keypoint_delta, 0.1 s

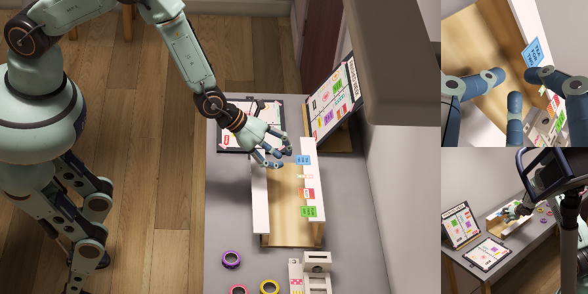R 204 1347 1329, 75 66 -9, 33 -49 -81, 24, tips 0 -20 147, 18 10 146, -17 10 147. Base. Camera 1467, 3 70 71, 100 -4 0

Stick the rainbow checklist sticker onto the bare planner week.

R493516458523475516520472506t500500500i500500500m500500500 B500500500
